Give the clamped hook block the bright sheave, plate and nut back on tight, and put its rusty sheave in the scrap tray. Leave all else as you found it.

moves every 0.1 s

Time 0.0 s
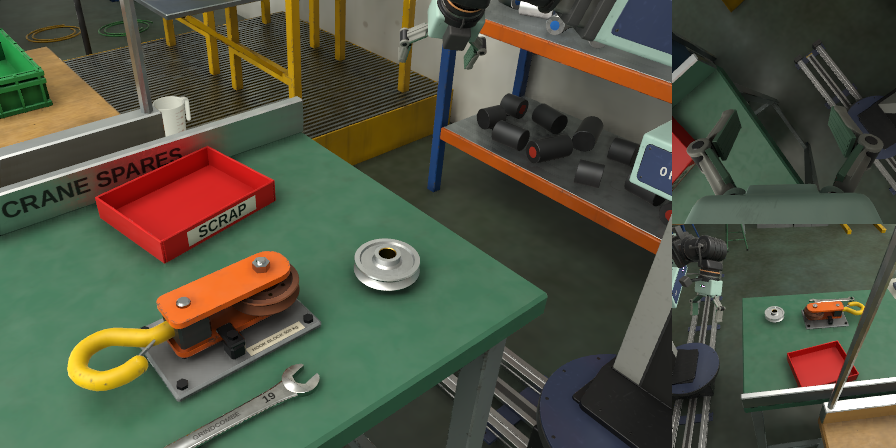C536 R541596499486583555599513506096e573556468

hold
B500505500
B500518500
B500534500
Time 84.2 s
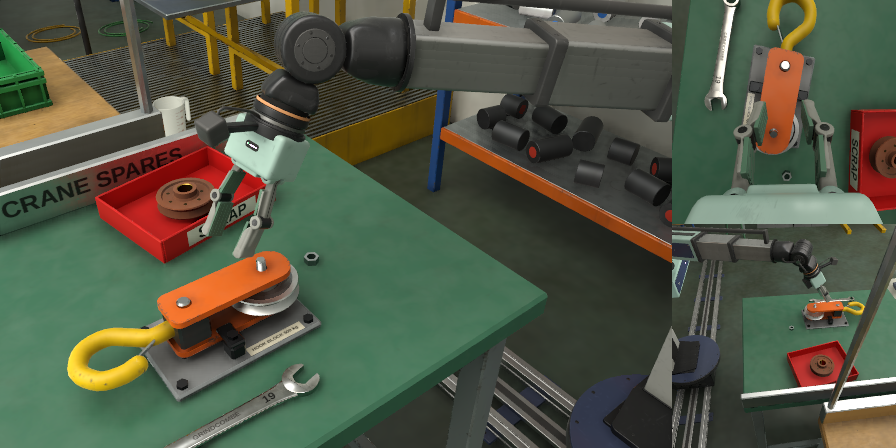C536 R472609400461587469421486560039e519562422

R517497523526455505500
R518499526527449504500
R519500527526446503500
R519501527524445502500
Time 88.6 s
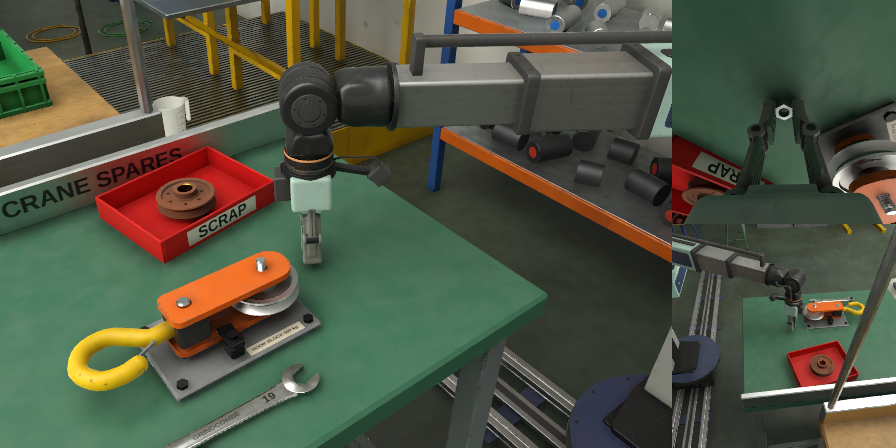C536 R493636430500600500512500401018e518581433

R499463498500493500500
R498463496500488500500
R497467494500484500500
R497474493500480500500
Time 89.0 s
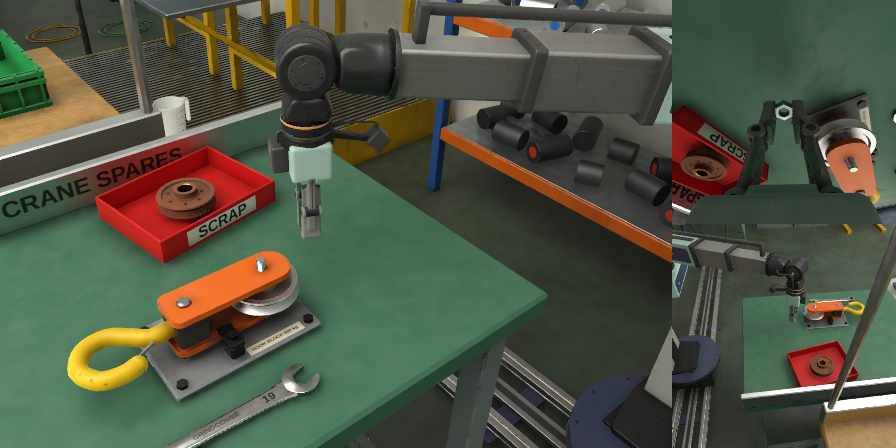C536 R492624429500600500526500404018e517571432

R496479493500478500500
R496483493500477500500
R496486492500477500500
R496488492500477500500
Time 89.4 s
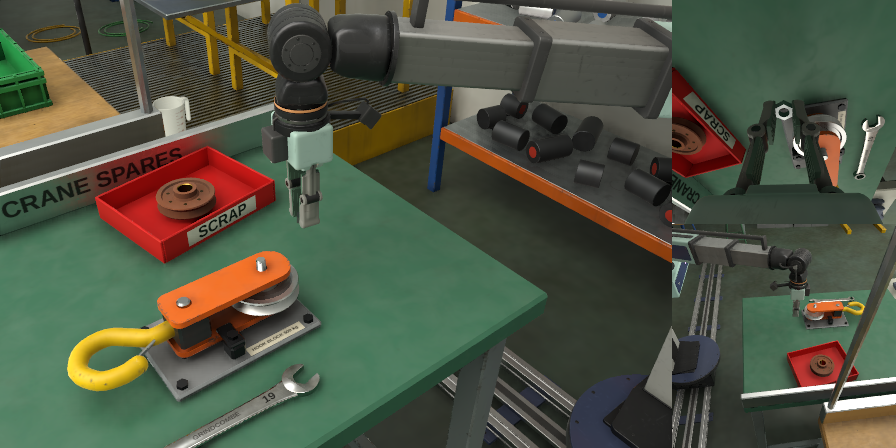C536 R491619426500600500551500414018e516565430

R496489493500478500500
R496491493500478500500
R496492493500477500500
R495492491500473500500
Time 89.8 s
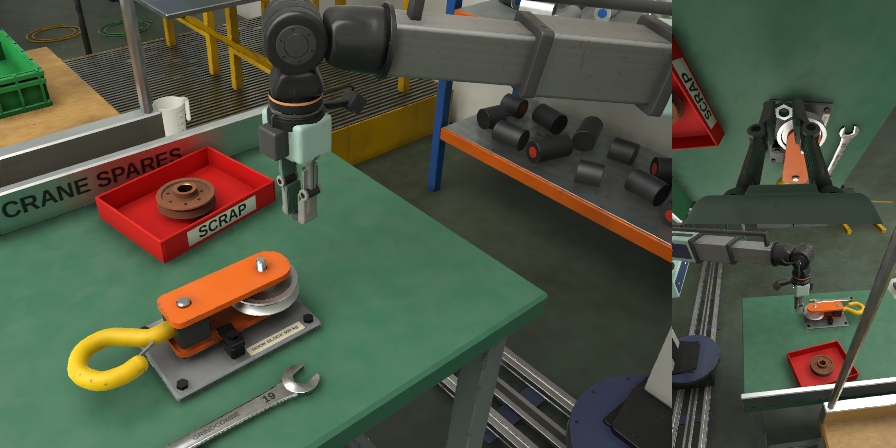C536 R490615424500600500572500431018e514562427

R494492490500469500500
R493491487500460500500
R492491484500452500500
R491491482500446500500
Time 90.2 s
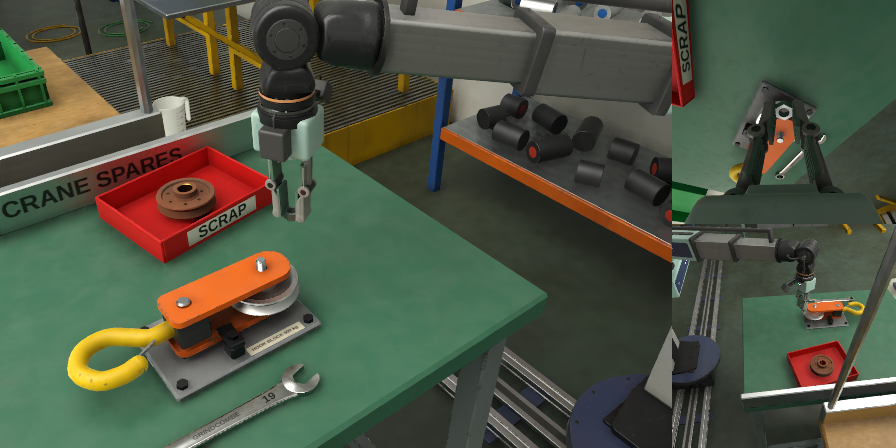C536 R487612419500600500596500472018e512559424

R490493482500443500500
R490494482500442500500
R490496481500441500500
R490497481500441500500
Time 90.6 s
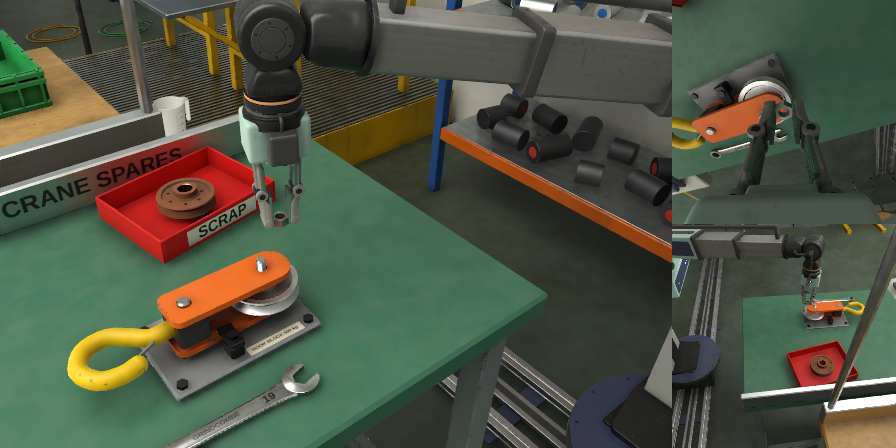C536 R484610413500600500592500539018e509557418

R490498481500441500500
R489500482500442500500
R490502482500444500500
R491505484500451500500
